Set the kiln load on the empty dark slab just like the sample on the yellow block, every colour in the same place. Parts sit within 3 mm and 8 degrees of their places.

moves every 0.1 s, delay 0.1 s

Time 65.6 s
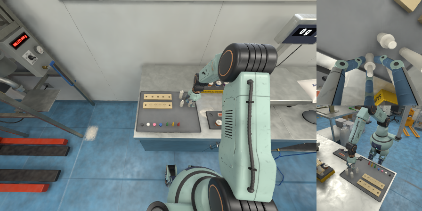C558 R554681373500600500501500600023t500481647i518511647m483510647e550551320

R500499500t500508497i491495496m507496496
R501491500t500507497i492495496
R504482499m507496497
R517478495i493494496
R532478491
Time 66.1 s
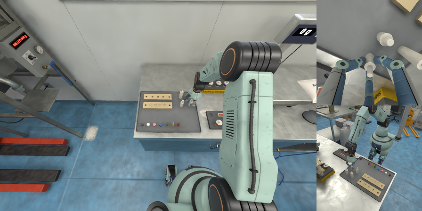C558 R555679373500600501501499600021t500483647i517510647m483510646e551548318

R542483489t500508497i491493496m509495496
R547489487t500509496i490493495m510494495
R548493487i489492495m511494495
R548496486i489492494
R549498486m510494495
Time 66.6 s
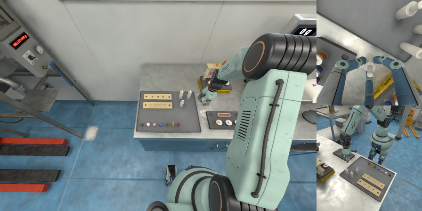C558 R578669366500600501501499600021t500483647i517510647m484510646e562542312

R549499486
R549499486
R548499486
R549500486
R549501486
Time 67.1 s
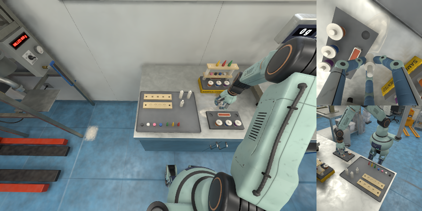C558 R605669359500600501501499600021t500483647i517510646m484510646e576542308

R549501486
R547503486
R543508487
R538513489
R524514493
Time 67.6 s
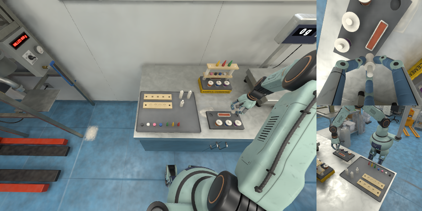C558 R631671351500600500501500600021t500483647i517510646m484510646e591548304

R512513497
R504508499
hold
hold
hold
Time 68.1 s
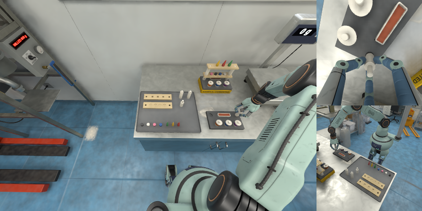C558 R638676349500600500501500600021t500483647i517510646m484510646e595553305

hold
R499501500499500500500
R499502500499500501500
R500503500499500501500
R501504499
R500505500
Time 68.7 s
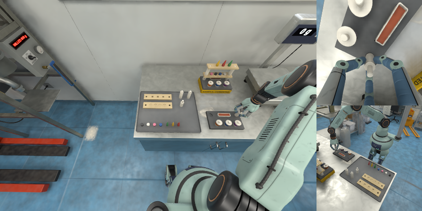C558 R638677349499600499501501600021t500483647i517510646m484510646e596554305

R500505500
R500504500
R500504500
R500504500
hold
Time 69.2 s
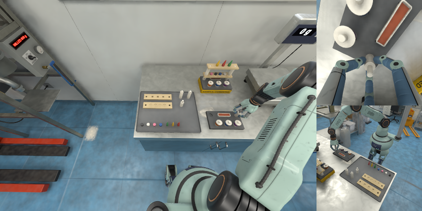C558 R638679349499600499501501600021t500483647i517510646m484510646e596556306

hold
R500501500t500505498i495496498m505497498
R500500500t500499500i499500500m501500500
Rt500498500i502501500m498501500
R500499500t500496500i503502500m496502500
R500491500t500493500i505503500m495503500
R499480500m495503500
R493469501i502501500m498501500
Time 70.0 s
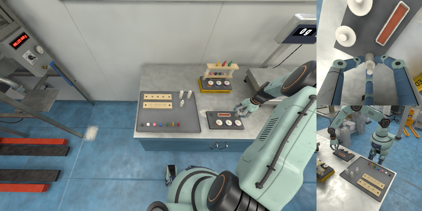C558 R638676349499600499501501600031t500477647i521512647m480512646e596555305

R484463504t500499500
R468471509
R454485512m499500501
R448493513
R446496513m499500500
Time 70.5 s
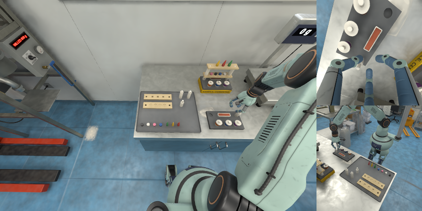C558 R621663353500600499501501600035t500474647i522513647m478513647e585542303

R447498513
R447499513
R447500513501500500500
R447500513
R446500512
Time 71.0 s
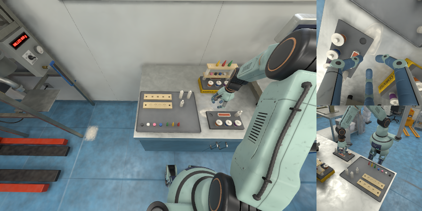C558 R592662360500600500501500600036t500474647i522513647m477513646e570537306

R447500513
R448500513
R447501513
R447502513
R447503513
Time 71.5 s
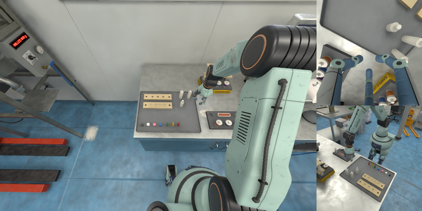C558 R562662367500600500501500600036t500474647i522513647m477513646e555536310

R449504512
R455506511501500500500
R467509507
R481509505
R492506502
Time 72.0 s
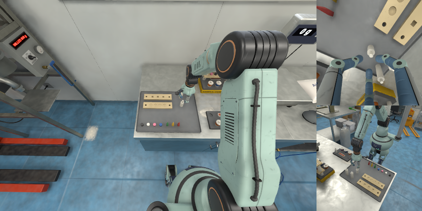C558 R539666373501600500501500600036t500474647i522513647m477513646e543540313

hold
hold
hold
hold
R500509500
R500518500
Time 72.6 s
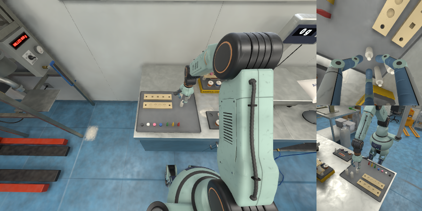C558 R538667373500600501502499600036t500474647i522513647m477513646e541541314

R500524500
R500525500
R500522499
R500516500t500506500i495497500m504498500
R500510500
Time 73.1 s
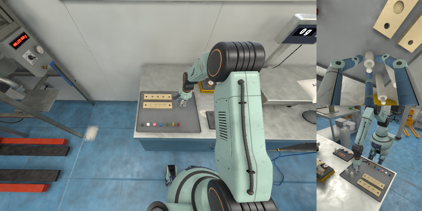C558 R538679373500600500501500600035t500475647i522513647m477513646e541549319

R500505500t500506500m504498500
Rt500506500i495497500m504498500
Rt500506500i495497500m504498500
Rt500501499i499500500m504498500
Rt500504497i496497497m504498498
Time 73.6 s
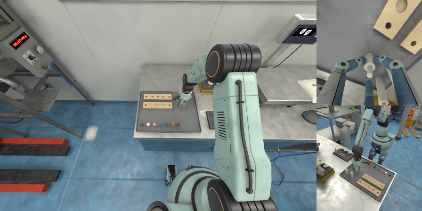C558 R538681373500600501501499600023t500482648i517510648m482511647e541551320

Rt500507496i492495495m508495496
Rt500510496i489493494m509494495
R501499500t500507497i491495496m507495496
R502491499
R505482497
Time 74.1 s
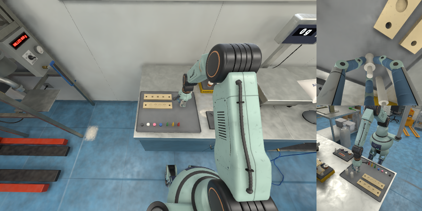C558 R538681373500600501501499600021t500483647i516510646m483510646e541551320

R519480492i492495496
R534482486
R542488481t500508497i491494496m509495496
R545493480t500509496i490493495m510494495
R547497479i489493494m511494494
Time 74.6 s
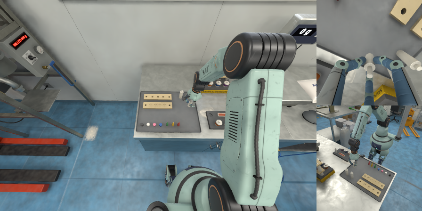C558 R554672366500600501501499600021t500483647i516510646m483510646e548542314

R547499479
R547500479499500499500m510493495
R547502479
R544504481
R539507483
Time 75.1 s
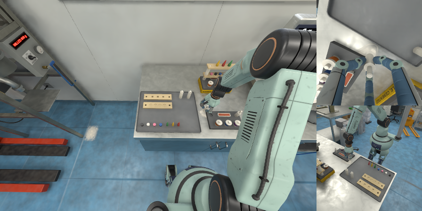C558 R580672354500600500501500600021t500483646i516509646m483510646e563538310

R527508487
R515509493
R506506497
hold
hold
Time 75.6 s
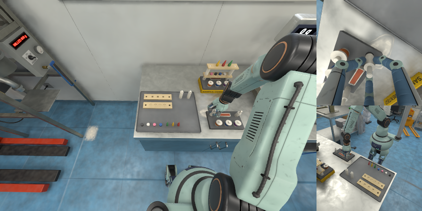C558 R590676350501600500501500600021t500483646i516509646m483510646e570540309

hold
hold
R500501500
R500503500
R500504500499500500500
R499504500
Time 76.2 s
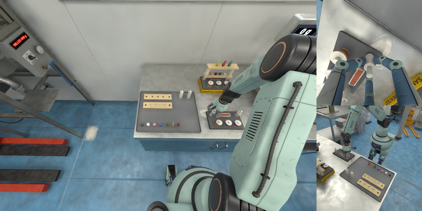C558 R590677350501600500501500600021t500483646i516509646m483510646e570541309

R499504499
R500504499
R501505500
R500505500
R500503500
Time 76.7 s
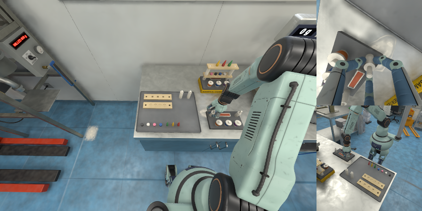C558 R590679350501600499501501600021t500483646i516509646m483510646e571543311

hold
R500502500
hold
R500500500
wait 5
R500500500t500508497i491494496
Rt500504498i496497498m504497498
R500499500t500499500i501500500m499500500
R500498500t500497500i502501500m498501500
R500491500t500496500i504502500m496502500
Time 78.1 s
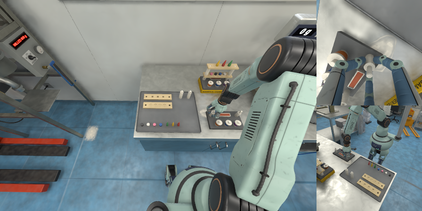C558 R590679350501600499501501600023t500481647i517510646m482510646e571543311

R499481500t500494500i505503500m495503500
R494470501i503502500m497502500
R485464505i502501500m499501500
R469473508
R455486511t500494499i505503500m496503500
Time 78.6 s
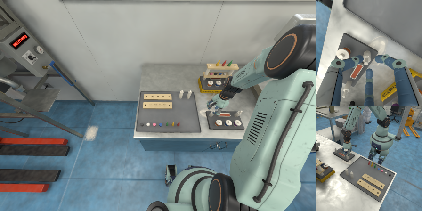C558 R585666351501600500501500600034t500475647i521512646m478513646e567535306

R449494514500500501500t500482499i516509500m485508500
R449496514t500472500i525514500m476514500
R449498513i521512500
R448499513t500487500
R448500513
